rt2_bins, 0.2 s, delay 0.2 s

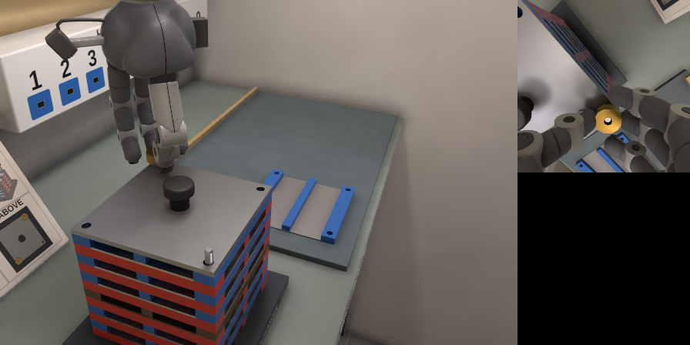R 642 191 200, 0 0 -100, 88 -47 0, 22, tips 0 -19 174, 30 13 175, 0 26 178, -30 12 175. Base. Camera 270 530 462, 47 -72 -51, -82 -57 4

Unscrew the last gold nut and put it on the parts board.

0 128 127 127 127 127 210 243 128 128 128 128 128 128 128 128 128 128 128 128 128 128 128
